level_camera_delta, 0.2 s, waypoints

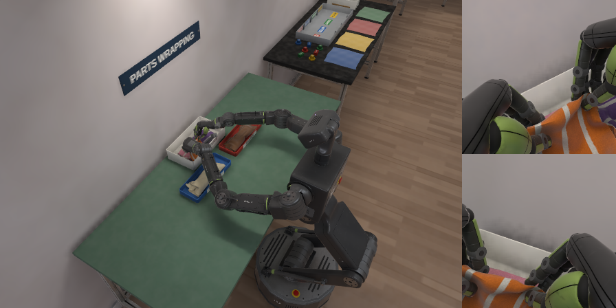R -213 1323 1380, -49 83 -27, -82 -34 46, 0, tips 15 36 125, 23 50 126, 4 51 125, -12 47 122, -28 49 110. L -234 1328 1303, -7 90 44, 77 33 -55, 0, tips 14 -39 125, 20 -54 126, 4 -52 126, -13 -47 122, -27 -49 110. Base. Camera 1407, -1 73 69, 100 1 0

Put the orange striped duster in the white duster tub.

R497506503500500500500t501519493i497488496m500495498r500500500l500500500 L497504501500500501500t502478491i499515494m501506497r500500500l500500500 B500500500
